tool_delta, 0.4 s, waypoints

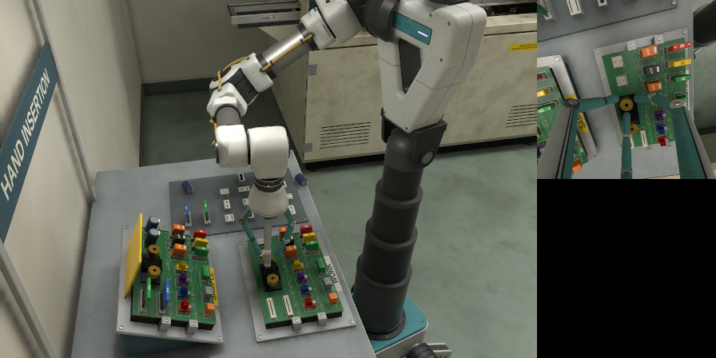R -8 822 779, -2 100 -1, 86 1 -51, 33, tips 0 -23 199, 20 11 199, -20 12 200. Base. Camera 892, 0 61 79, 100 1 0

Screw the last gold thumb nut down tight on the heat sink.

R501500501500500385501t500499500i501500500m500500500 B500500500
